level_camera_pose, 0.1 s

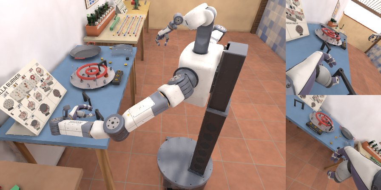R 151 600 1401, 0 100 0, -99 0 13, 34, tips 15 22 124, 24 71 125, 6 71 125, -10 40 66, -22 40 60. L -310 749 774, 80 44 41, 46 0 -89, 36, tips 15 -21 124, 24 -72 126, 6 -72 125, -10 -40 66, -21 -39 60. Base. Camera 819, 0 63 78, 100 1 0
R538650600500600500401500513034t500500500i500500500m500500500r500500500l500500500 L423687444580544541546500411036t500500500i500500500m500500500r500500500l500500500 B500500500

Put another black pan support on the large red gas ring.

Ri500501500m500501500 L422682443576553539546500411036m500501500
